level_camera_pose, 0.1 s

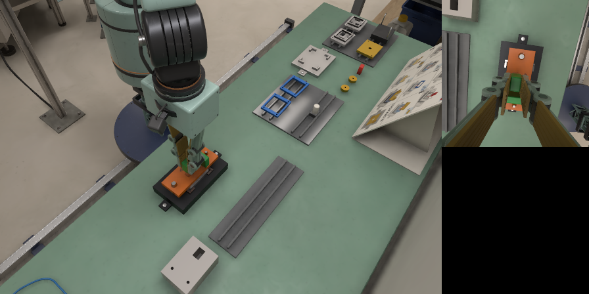R -68 670 450, 0 100 0, -78 0 63, 19. Camera 1676, 1 81 59, 100 -1 0
R483667362500600500422500563019

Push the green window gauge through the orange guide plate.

R483669362500600500422500563009
